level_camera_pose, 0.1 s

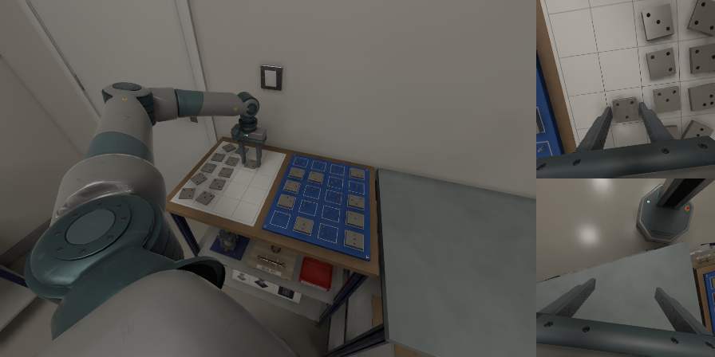R 570 328 16, 0 100 0, -72 0 69, 128. L -74 565 675, 0 100 0, -95 0 31, 58. Base. Head 44 44. Camera 579, 0 70 71, 100 0 0
R642582254500600500428500569128 L482641419500600500405500531058 B500500500 E500500

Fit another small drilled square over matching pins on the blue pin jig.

hold
